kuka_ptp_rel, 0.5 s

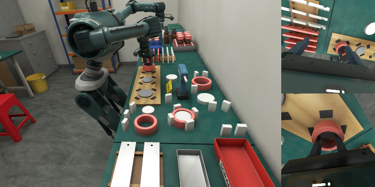R joints 95 -18 -110 94 82 -63 60, 285 187 53, 13 16 -98, -82 57 -2, 39. L joints 130 70 -122 121 -76 88 -133, 373 309 207, 2 -1 -100, 1 -100 1, 110. Torso joints 373. Base. Camera 387 -942 513, -14 84 -52, 99 11 -8

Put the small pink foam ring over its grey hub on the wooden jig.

R: PTP_REL {A1 -2.91, A2 0.31, A3 0.03, A4 -0.50, A5 -2.61, A6 -1.13, A7 -0.05}
R: GRIP(41.2)
L: PTP_REL {A1 -1.20, A2 0.27, A3 1.34, A4 -0.01, A5 -0.30, A6 0.41, A7 0.07}
